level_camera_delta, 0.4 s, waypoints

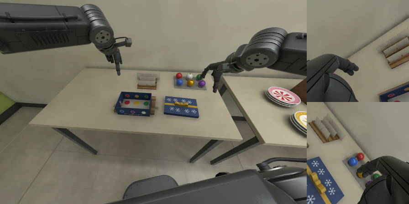R 241 278 360, 0 100 0, -18 0 98, 81, tips 13 -11 103, 20 89 104, 5 90 105, -8 33 56, -18 33 50. L -158 247 435, 0 100 0, 18 0 -98, 81, tips 13 11 103, 20 -89 104, 5 -90 105, -8 -34 56, -18 -33 51. Base. Camera 527, 0 75 67, 100 0 0

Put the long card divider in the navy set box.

R502502504500500500500t500500500i500500500m500500500r500500500l501500500 L502502504500500500500t500500500i500500500m500500500r500500500l500500500 B564450544
